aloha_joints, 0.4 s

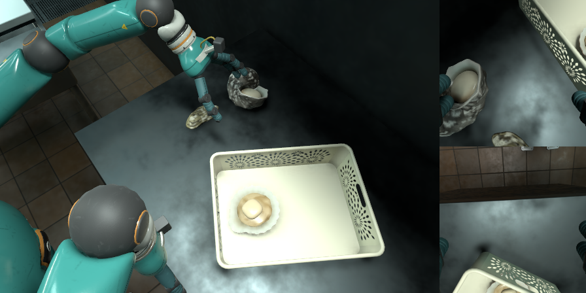R joints 36 146 25 108 -32 91 131, 370 -237 1044, 0 0 -100, 0 100 0, 126, tips 0 -75 146, 12 74 147, -12 74 147. L joints 132 43 -60 59 -80 74 -104, 695 -32 1031, 33 -57 -75, -88 -47 -3, 121, tips 0 69 146, 12 -69 146, -12 -68 146. Torso joints 299. Camera 411 -362 1563, 30 38 -88, 79 -62 0
[2.301, 0.749, -1.048, 1.031, -1.399, 1.284, -1.820, 0.96, 0.000, 0.069, 0.146, 0.012, -0.069, 0.146, -0.012, -0.068, 0.146, 0.627, 2.544, 0.440, 1.893, -0.560, 1.586, 2.285, 1.00, 0.000, -0.075, 0.146, 0.012, 0.074, 0.147, -0.012, 0.074, 0.147, 0.299]

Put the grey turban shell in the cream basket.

[2.176, 0.833, -0.929, 0.879, -1.300, 1.260, -2.267, 0.96, 0.000, 0.070, 0.146, 0.012, -0.068, 0.146, -0.012, -0.068, 0.146, 0.627, 2.544, 0.440, 1.893, -0.560, 1.587, 2.285, 1.00, 0.000, -0.075, 0.146, 0.012, 0.074, 0.147, -0.012, 0.074, 0.147, 0.299]
